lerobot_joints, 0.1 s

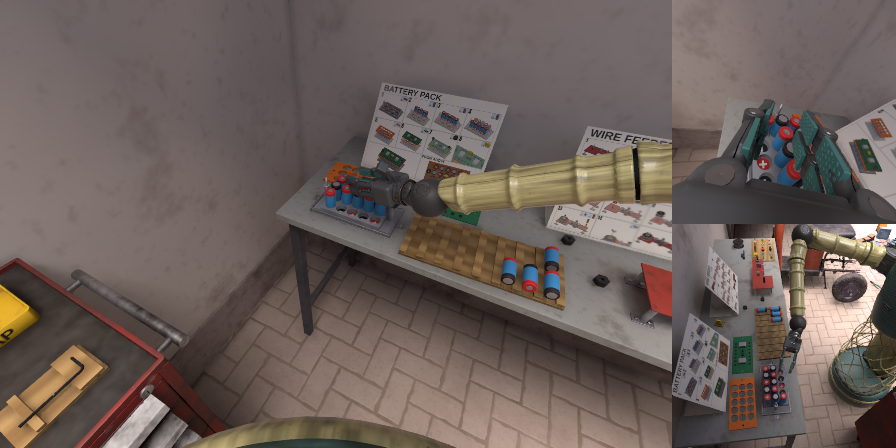R joints 107 29 54 106 -24 20 122, 835 105 164, 58 75 -32, 81 -58 11, 36. Torso joints 634. Base. Camera 131 16 667, 71 16 -68, 21 -98 0
{"j1.pos": 106.7, "j2.pos": 29.0, "j3.pos": 54.0, "j4.pos": 105.9, "j5.pos": -23.8, "j6.pos": 19.7, "j7.pos": 122.4, "grip.pos": 32, "t1.pos": 633.6, "forward.pos": 0.0, "left.pos": 0.0, "turn_left.pos": 0.0}

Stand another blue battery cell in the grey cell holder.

{"j1.pos": 107.4, "j2.pos": 35.2, "j3.pos": 56.1, "j4.pos": 104.1, "j5.pos": -29.2, "j6.pos": -3.1, "j7.pos": 120.0, "grip.pos": 32, "t1.pos": 633.7, "forward.pos": 0.1, "left.pos": 0.0, "turn_left.pos": 0.0}
